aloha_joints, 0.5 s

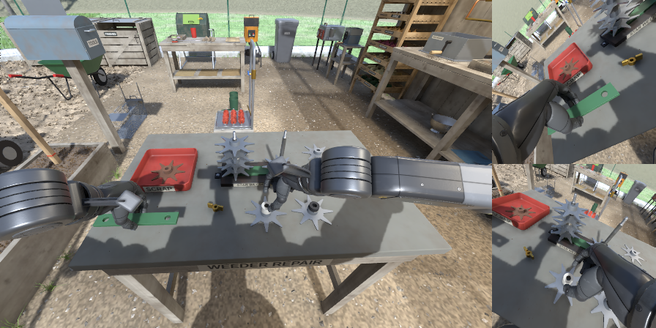R joints 100 50 -89 129 -121 66 -92, 450 -78 71, -3 34 -94, 100 8 0, 27, tips 15 18 124, 15 76 126, 6 43 74, -10 40 66, -22 39 60. L joints 94 71 -80 139 59 -81 69, 412 239 63, 0 0 -100, -100 0 0, 25, tips 15 -26 125, 24 -66 126, 6 -66 126, -10 -43 56, -22 -42 51. Torso joints 202. Base. Head -3 34. Camera 150 -4 454, 75 -4 -66, -5 -100 1
[1.646, 1.233, -1.404, 2.423, 1.037, -1.419, 1.210, 0.26, 0.015, -0.026, 0.125, 0.024, -0.066, 0.126, 0.006, -0.066, 0.126, -0.010, -0.043, 0.056, -0.022, -0.042, 0.051, 1.740, 0.873, -1.556, 2.255, -2.120, 1.147, -1.600, 0.28, 0.015, 0.018, 0.124, 0.015, 0.076, 0.126, 0.006, 0.043, 0.074, -0.010, 0.040, 0.066, -0.022, 0.039, 0.060, 0.202, 0.000, 0.000, 0.000, -0.047, 0.590]

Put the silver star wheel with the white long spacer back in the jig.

[1.648, 1.233, -1.402, 2.424, 1.041, -1.421, 1.210, 0.10, 0.018, -0.046, 0.119, 0.022, -0.054, 0.122, 0.006, -0.059, 0.123, -0.010, -0.043, 0.056, -0.021, -0.042, 0.051, 1.706, 0.873, -1.589, 2.254, -2.182, 1.121, -1.582, 0.28, 0.015, 0.018, 0.124, 0.015, 0.076, 0.126, 0.006, 0.043, 0.074, -0.010, 0.040, 0.066, -0.021, 0.039, 0.060, 0.202, 0.000, 0.000, 0.000, -0.049, 0.589]
